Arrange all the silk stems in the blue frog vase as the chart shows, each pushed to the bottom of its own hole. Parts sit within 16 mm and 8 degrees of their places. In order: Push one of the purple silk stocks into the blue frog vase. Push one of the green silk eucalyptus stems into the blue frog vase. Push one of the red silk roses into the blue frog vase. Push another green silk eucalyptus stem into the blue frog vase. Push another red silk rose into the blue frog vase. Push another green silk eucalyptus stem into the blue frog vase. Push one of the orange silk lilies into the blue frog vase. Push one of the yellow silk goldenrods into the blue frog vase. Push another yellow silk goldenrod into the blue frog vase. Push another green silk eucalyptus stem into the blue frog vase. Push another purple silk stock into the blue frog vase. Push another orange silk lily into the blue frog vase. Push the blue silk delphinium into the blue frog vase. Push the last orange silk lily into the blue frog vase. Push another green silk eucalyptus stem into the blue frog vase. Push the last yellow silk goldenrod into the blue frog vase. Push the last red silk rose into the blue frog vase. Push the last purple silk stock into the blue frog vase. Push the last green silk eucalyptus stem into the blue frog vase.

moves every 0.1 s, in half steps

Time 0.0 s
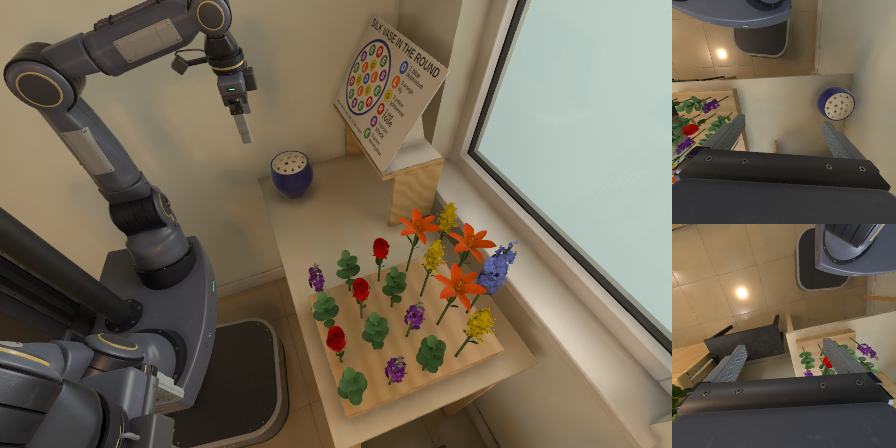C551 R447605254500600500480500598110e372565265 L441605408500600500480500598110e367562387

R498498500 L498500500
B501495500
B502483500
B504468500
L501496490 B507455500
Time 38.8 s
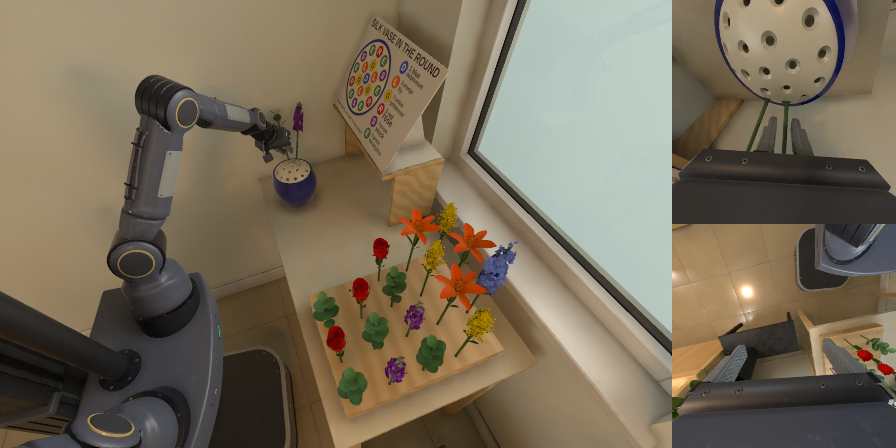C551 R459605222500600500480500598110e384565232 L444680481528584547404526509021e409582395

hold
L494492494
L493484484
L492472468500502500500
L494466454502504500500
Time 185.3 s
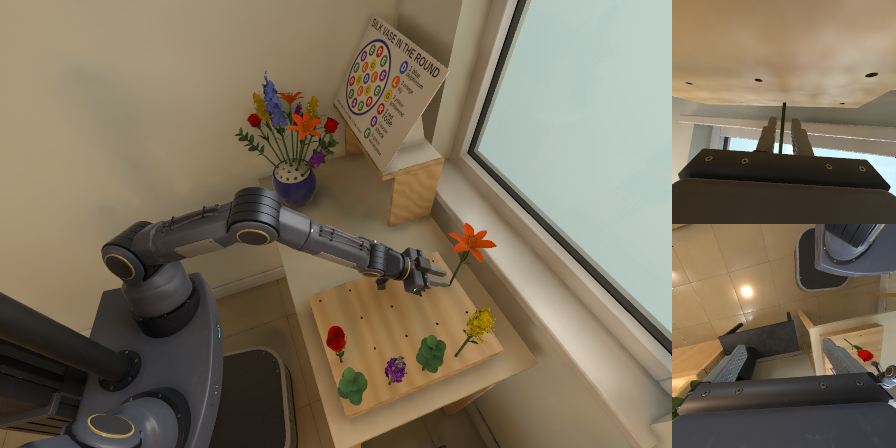C551 R459605222500600500480500598110e384565232 L563696355587550502498500600021e453615347

L532510502
L524504499500500500479
L516500501
L508498502
hold
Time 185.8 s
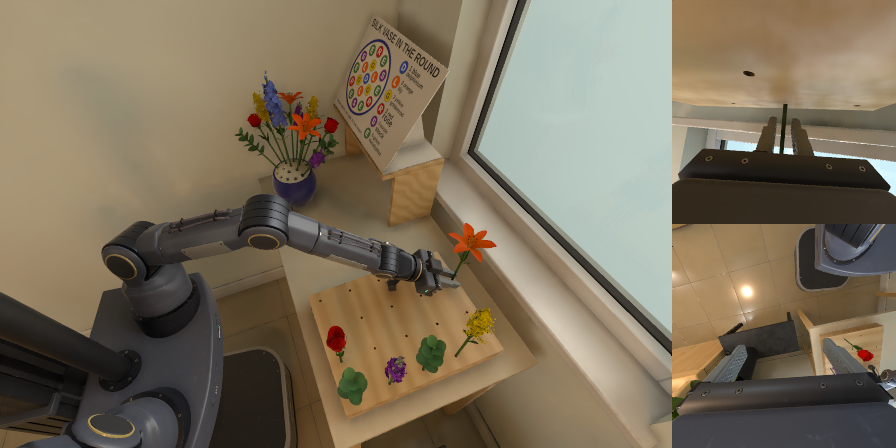C551 R459605221500600500480500598110e384565233 L569698355587550502498500600016e456621349

L498498500
hold
hold
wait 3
L498492500
L498484500
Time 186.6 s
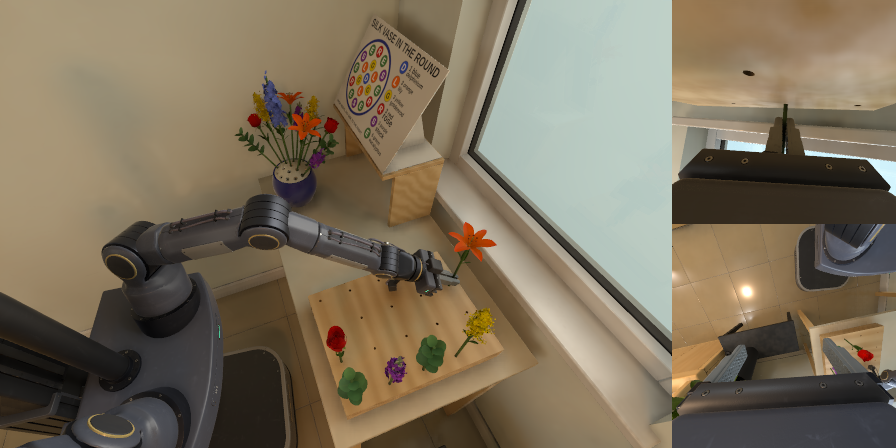C551 R459605222500600500480500598110e384565233 L569698355587550502498500600005e456621349

L496466500
L496448502
L498440500
L498444500
L494454504
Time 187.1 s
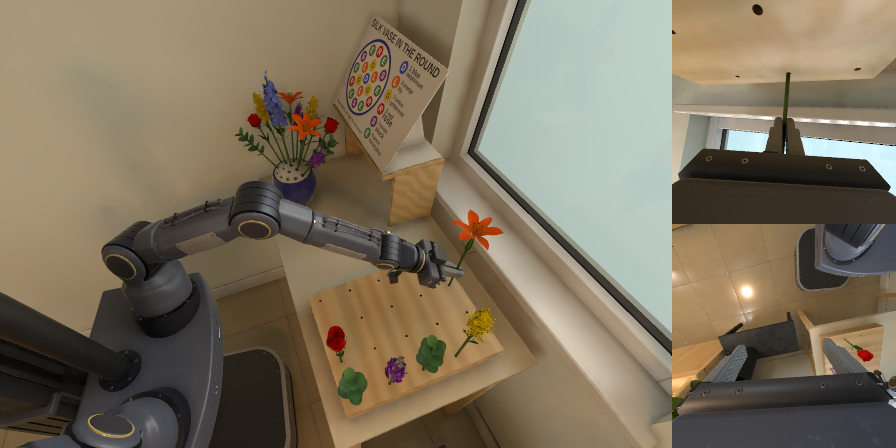C551 R459605221500600500480500598110e384565233 L569685355587550502498500600005e453613351

L485466509
L473478521498496500500
L454480534498490498500
L436478545498488496500
L421478552496486494500e465448472
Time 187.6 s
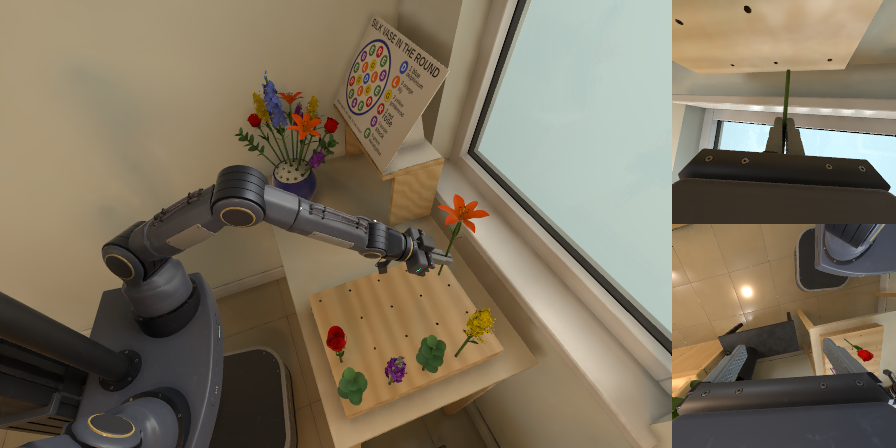C551 R459605221500600500480500598110e384565232 L560678361587549506492501600005e447602350

L413480559496482494500e465452472
L413482559498482494500e465456478
L413484561498482494500e467460486
L411484561496482494500e468464492
L409484561498482494500e468466496
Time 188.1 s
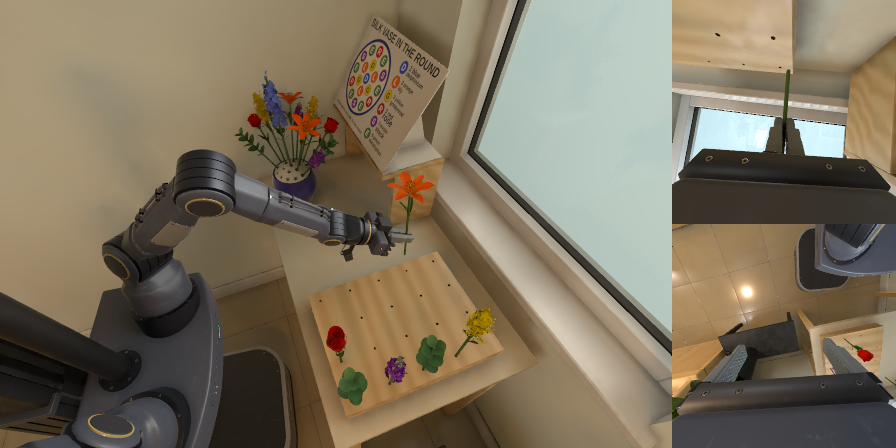C551 R459605222500600500480500598110e384565232 L536674378588544519477505597005e437589345

L411484561498480494500
L411486561498480494500
L411484559498480494500
L408484563498480494500
L413484561498480494500
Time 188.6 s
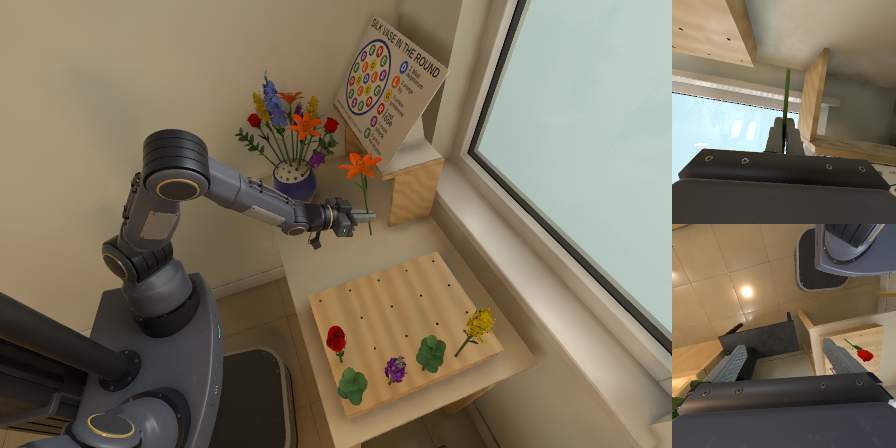C551 R459605222500600500480500598110e384565232 L512670394585539534460509591005e428581347

L410484563498480492500e475480513
L411482561498480492500e475482515
L408482563500478494500e473480521
L410482565500478494500e473482527
L410482567498476494500
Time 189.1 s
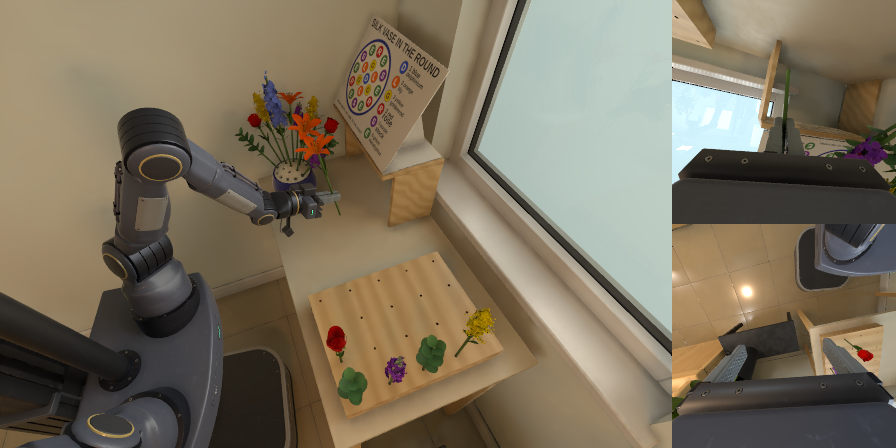C551 R459605222500600500480500598110e384565232 L487665411580535550444513582005e421575353

L414482565498476494500
L414482567500478494500
L416484570500478494500
L416484572498476494500
L420486574498476496500e472492533
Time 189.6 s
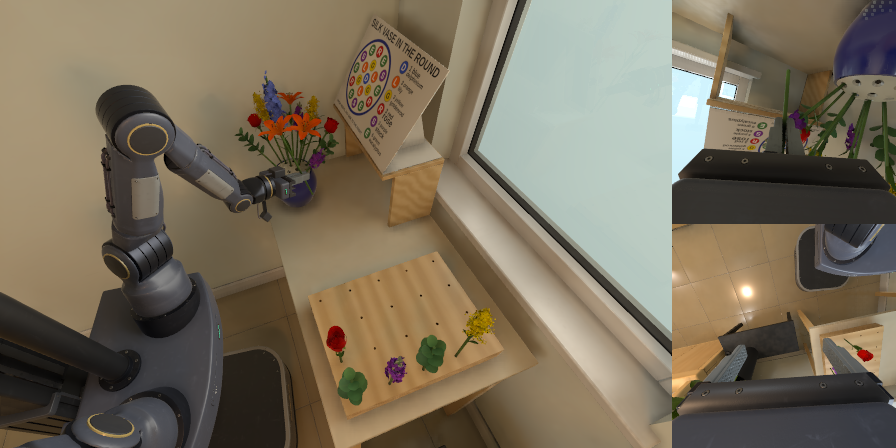C551 R459605222500600500480500598110e384565232 L464661430569531565428517568005e411571363

L420486576500478496500e478496533
L420490580500478496500
L428494576498478496500
L438496573498480498500
L446498565498484500500
